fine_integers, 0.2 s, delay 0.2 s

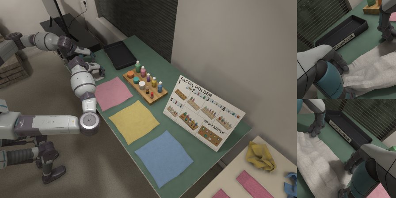R 748 12 28, 1 0 -100, 99 16 0, 57, tips 21 19 153, 30 96 155, 6 96 154. L 772 212 26, 0 0 -100, -98 18 1, 57, tips 21 -19 153, 30 -96 155, 6 -97 154. Base. Camera 469 -1044 1054, 36 48 -80, 79 -61 -1
74825,1239,2830,20273,23925,27,5655,2104,1922,15316,3009,9617,15451,592,9617,15417,77193,21233,2583,20091,-24136,-90,5678,2117,-1924,15337,3016,-9633,15457,612,-9652,15416,0,0,0

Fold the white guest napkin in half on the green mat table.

75119,1286,3913,19948,23530,639,5639,2153,1907,15335,3004,9622,15435,597,9625,15412,77168,21238,2576,20093,-24140,-83,5665,2105,-1910,15336,3013,-9658,15458,617,-9660,15411,7,-6,1
